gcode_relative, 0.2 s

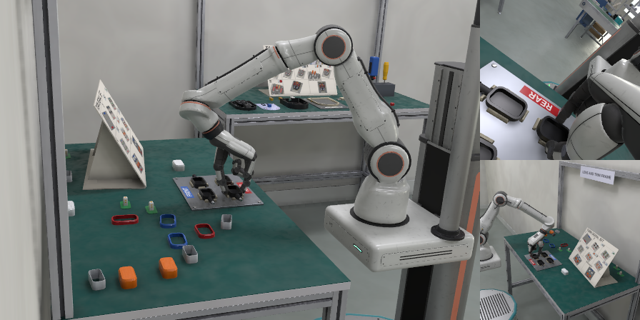R 437 -223 831, 2 2 -100, -100 1 -2, 20, tips 21 38 176, 22 94 178, 9 64 89, -15 61 80, -31 59 72. Base. Camera 966 1349 1459, -31 -90 -31, -95 31 4

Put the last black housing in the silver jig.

G91 G1 X0.7 Y0.1 Z-0.3 A0.0 B0.0 C0.0 S5.3
M100 (thumb) -1.1 -10.3 2.0
M100 (index) -1.9 10.2 2.4
